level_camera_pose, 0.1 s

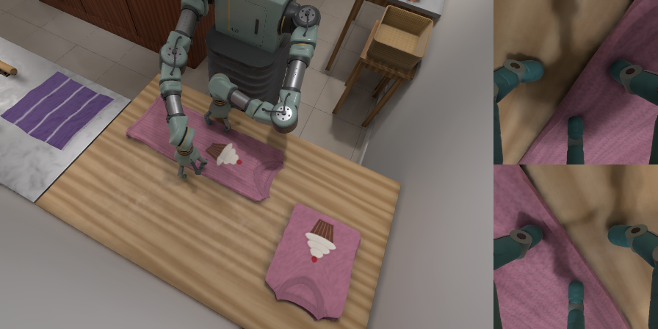R -166 986 481, 0 100 1, -100 0 -5, 72, tips 0 -44 147, 37 21 147, -39 23 146. L -50 985 710, 0 100 0, 55 0 -84, 73, tips 0 45 147, 37 -21 147, -39 -23 146. Base. Camera 1003, 6 89 45, 100 -7 0
R459746370500600501400500495072t500500500i500500500m500500500 L487746427500600500555500416073t500500500i500500500m500500500 B500500500

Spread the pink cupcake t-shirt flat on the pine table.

R459747371500600501400500495063t500505500i495497500m503498500 L487747427500600500555500416065t500495500i496502500m504503500
